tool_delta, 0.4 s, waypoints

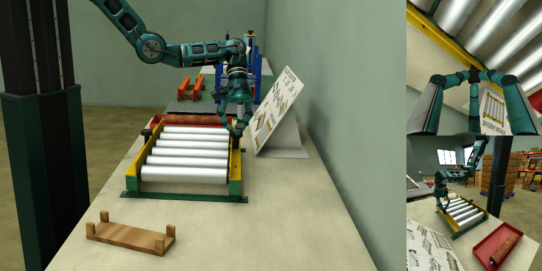R 109 400 1267, 0 100 1, -13 -1 99, 22, tips 0 -19 153, 16 9 151, -17 10 153. Base. Camera 551, 0 32 95, 100 -1 0

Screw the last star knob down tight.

R500500498501500565499t500500500i501501502m501500500 B500500500
